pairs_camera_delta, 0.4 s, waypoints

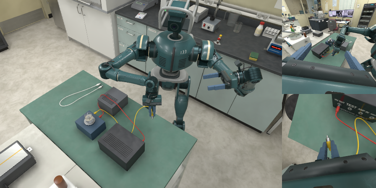R 69 123 1208, 5 89 45, -100 2 7, 13. L 325 -58 964, -97 14 18, 9 -50 86, 110. Base. Camera 1085, 1 -70 -71

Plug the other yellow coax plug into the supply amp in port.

R: position x=-93 y=+22 z=-15 rotation rx=-0.2 ry=+15.6 rz=+18.6 grip=-12 | L: position x=+0 y=+0 z=+0
